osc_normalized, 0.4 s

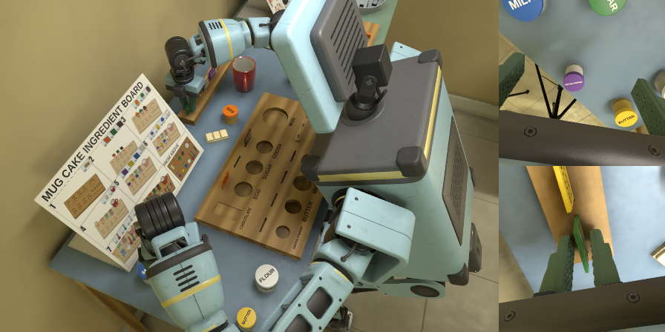R 658 -99 50, 0 0 -100, -100 0 0, 18. L 409 406 143, 0 0 -100, -82 -57 0, 110. Base. Camera 143 640 941, 22 -54 -81, -93 -37 -1

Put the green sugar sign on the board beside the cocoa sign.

[0.000, 0.000, 0.000, 0.000, 0.000, 0.000, 0.99, 0.000, 0.000, 0.000, 0.000, 0.000, 0.000, -1.00, 0.000, 0.000, 0.000]
